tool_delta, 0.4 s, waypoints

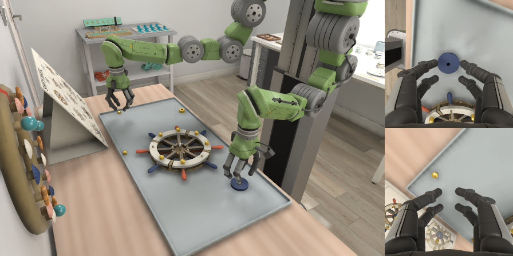R -293 558 1045, 1 100 0, 99 -1 -16, 25, tips 18 -20 146, 18 20 147, -18 20 147, -18 -20 146. L 167 575 645, 0 100 1, -72 0 -69, 42, tips 19 29 147, 18 -29 147, -18 -29 147, -18 29 147. Base. Camera 630, 1 54 84, 100 -3 0

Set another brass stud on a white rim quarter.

R525467515501500483501t500500500i500501500m500500500r500501500 L501500501500500500501t500500500i500500500m500500500r500500500 B500499500
